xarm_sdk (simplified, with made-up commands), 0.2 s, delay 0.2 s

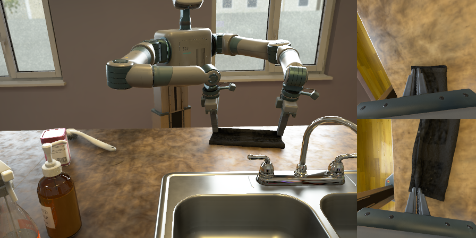R 504 -171 1044, -9 23 -97, 68 -70 -23, 4. L 698 19 1045, -22 10 -97, 68 -70 -23, 4. Camera 1354 -935 1541, -77 52 -37, 57 82 -3
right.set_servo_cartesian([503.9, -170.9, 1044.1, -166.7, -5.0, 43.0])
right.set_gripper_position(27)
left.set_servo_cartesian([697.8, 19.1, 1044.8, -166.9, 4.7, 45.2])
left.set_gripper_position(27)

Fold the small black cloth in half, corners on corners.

right.set_servo_cartesian([503.4, -170.6, 1044.0, -166.6, -5.0, 43.0])
right.set_gripper_position(429)
left.set_servo_cartesian([697.7, 19.2, 1044.9, -166.6, 4.7, 45.2])
left.set_gripper_position(0)
